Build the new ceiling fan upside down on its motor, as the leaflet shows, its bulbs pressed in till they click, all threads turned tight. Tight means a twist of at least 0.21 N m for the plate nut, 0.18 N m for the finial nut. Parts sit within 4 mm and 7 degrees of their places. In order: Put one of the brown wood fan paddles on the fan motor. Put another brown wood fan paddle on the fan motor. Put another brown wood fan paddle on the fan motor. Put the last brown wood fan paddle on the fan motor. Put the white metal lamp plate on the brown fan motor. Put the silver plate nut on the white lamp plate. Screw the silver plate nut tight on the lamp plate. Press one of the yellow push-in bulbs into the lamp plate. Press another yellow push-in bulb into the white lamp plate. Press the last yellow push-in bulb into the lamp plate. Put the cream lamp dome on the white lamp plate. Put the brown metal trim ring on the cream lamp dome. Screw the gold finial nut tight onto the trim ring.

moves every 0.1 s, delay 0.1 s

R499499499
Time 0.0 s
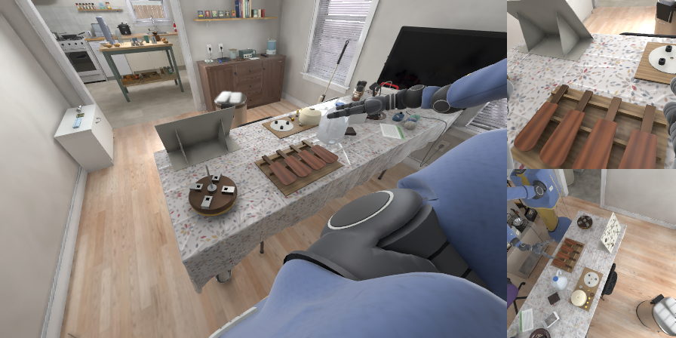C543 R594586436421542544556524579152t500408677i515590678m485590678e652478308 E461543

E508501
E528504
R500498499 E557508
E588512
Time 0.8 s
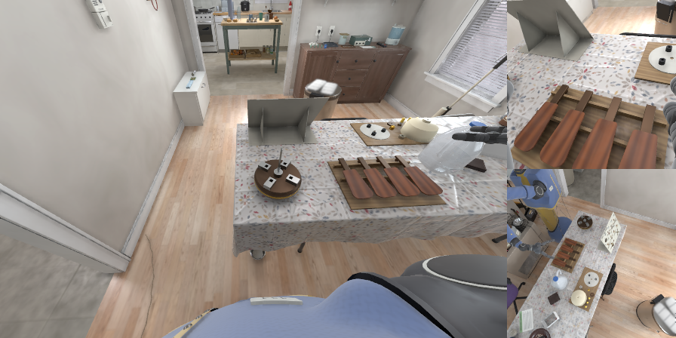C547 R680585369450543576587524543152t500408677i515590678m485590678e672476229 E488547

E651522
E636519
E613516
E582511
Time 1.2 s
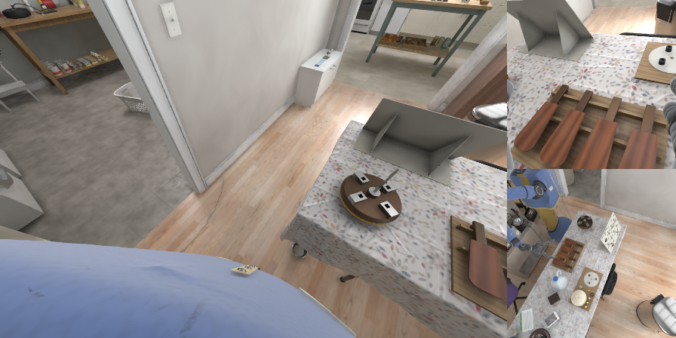C552 R728583217513543590594524475152t500408677i515590678m485590678e629474117 E530553

E548507
hold
hold
hold
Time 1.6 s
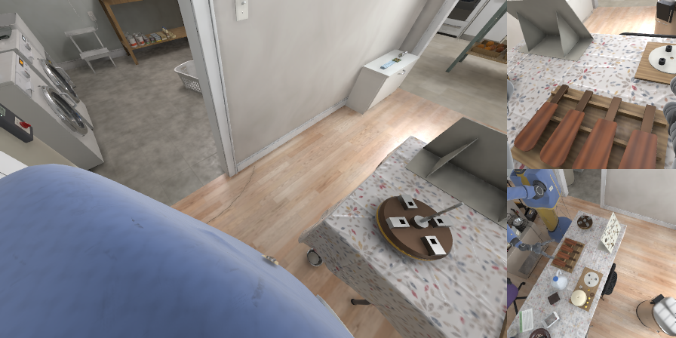C554 R719582168532543585586524455152t500408677i515590678m485590678e600474092 E543554

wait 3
E499500
E485498
E458494
E425490
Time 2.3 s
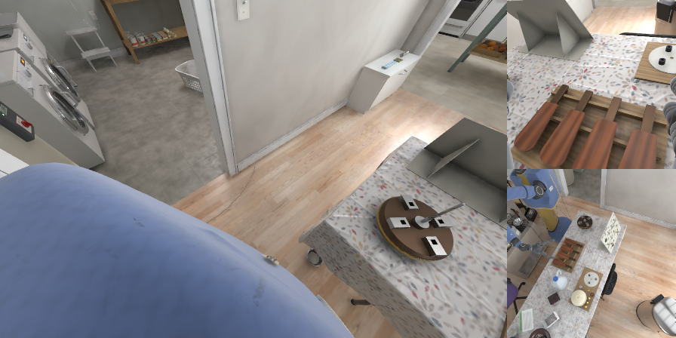C554 R720582170531543585586524456152t500408677i515590678m485590678e602474093 E542554

E394486
E370483
E357481
E356481
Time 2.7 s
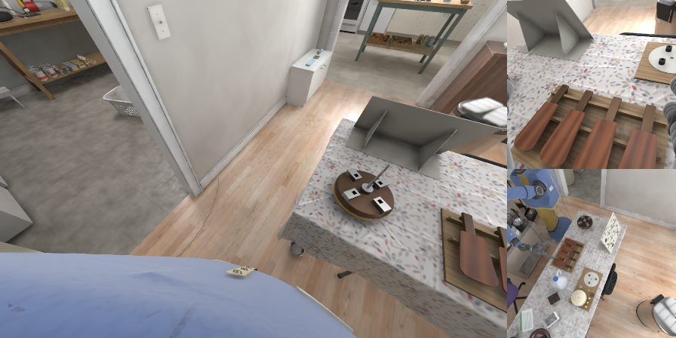C551 R726583259496543590597524493152t500408677i515590678m485590678e647475142 E519551

E368483
E391486
E423490
hold
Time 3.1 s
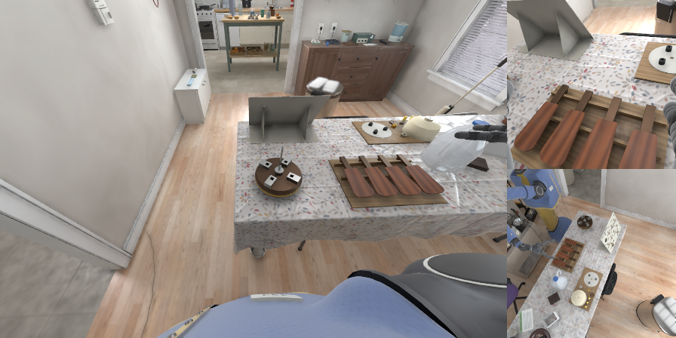C547 R673585378447543573585524548152t500408677i515590678m485590678e672476237 E486547

hold
hold
hold
hold
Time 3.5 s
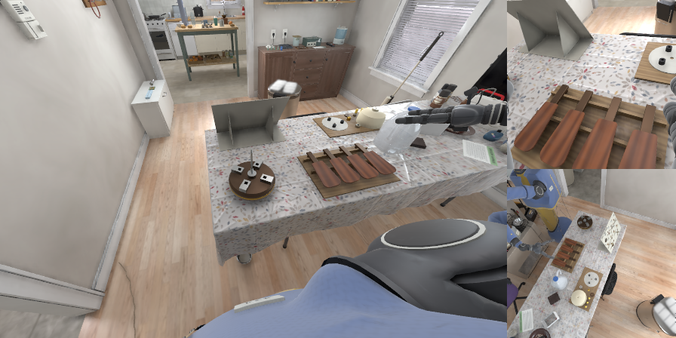C546 R649585402436543564577524560152t500408677i515590678m485590678e669477262 E477546

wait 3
R499496499
R499492499e503499503
R499488499e504494503
R499485499e504491504
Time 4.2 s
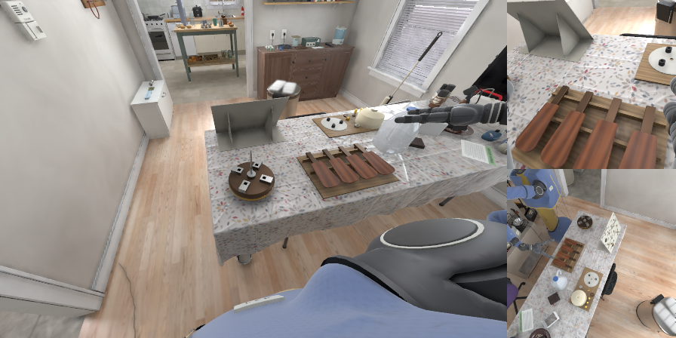C546 R649585402436542564577524560152t500408677i515590678m485590678e668477262 E477546

R499482499e504489504
R499478499e503485503
R499475499e503484502
R499473499e502483501
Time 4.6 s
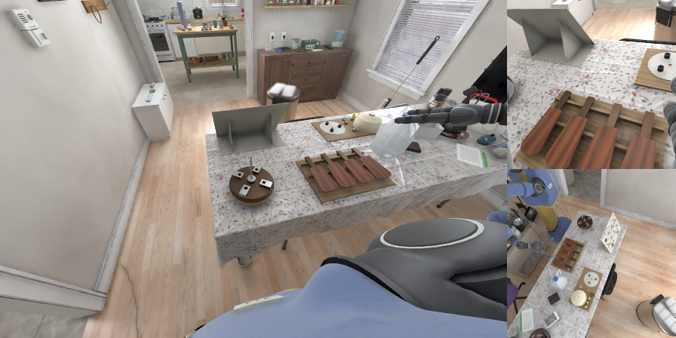C546 R649585402436542564577524560152t500408677i515590678m485590678e668477262 E477546

R499475499e503484502
R499477499e504485502
R499477500e504485502
R499477500e503484503
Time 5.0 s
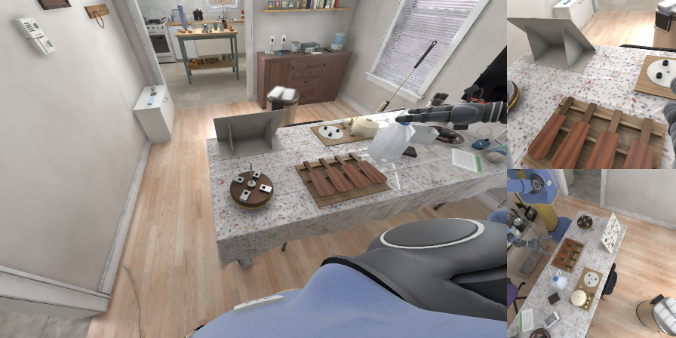C546 R649584402436543564577524560152t500408677i515590678m485590678e668477262 E477546

R499477499e503484503
R499478499e504485503
R499478499e504485503
R499477499e503485503
